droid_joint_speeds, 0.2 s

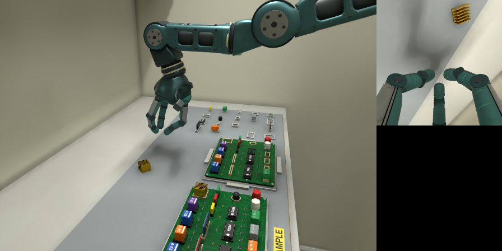R joints 18 64 27 -1 -112 -1, 643 -191 86, 31 -11 -94, 90 -29 33, 17, tips 0 -17 152, 15 9 153, -14 8 152. Torso joints 672. Base. Camera 560 524 388, 1 -92 -38, -100 -1 0

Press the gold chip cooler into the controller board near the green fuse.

[0.03, -0.02, 0.05, 0.91, 0.00, 1.40, 0.88, 0.000, 0.000, 0.000, 0.000, 0.000, 0.000, 0.000, 0.000, 0.000, 0.000, 0.000, 0.000, 0.00]
